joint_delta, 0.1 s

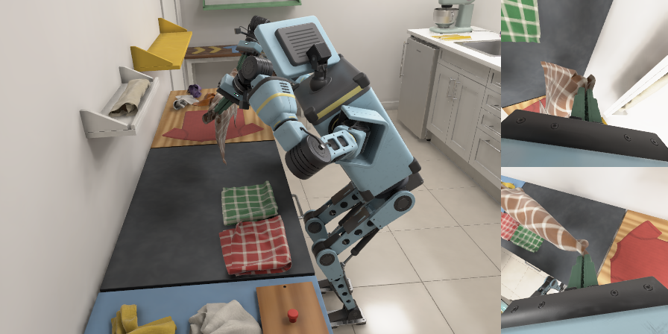R joints 139 63 -49 115 108 -99 25, 436 -265 1160, 49 38 -79, 60 -80 -2, 2. L joints 137 55 -57 111 -86 87 -33, 522 218 1153, 60 -39 -70, 78 9 62, 3. Torso joints 304. Base. Camera 481 1492 1600, -4 -88 -46, -100 6 -4

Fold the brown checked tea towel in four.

R488522511530477527479502 L482531510557446452489498 B500500500
